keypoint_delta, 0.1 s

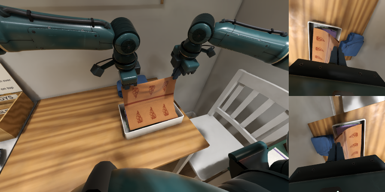R 136 264 428, -11 94 33, 31 35 -88, 2. L -71 264 355, -12 93 34, -30 -36 88, 2. Base. Head -18 42. Camera 1296, 0 67 74, 100 0 0

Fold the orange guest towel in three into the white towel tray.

R493519519503503495501499503 L493519520503504494501500502 B500500500
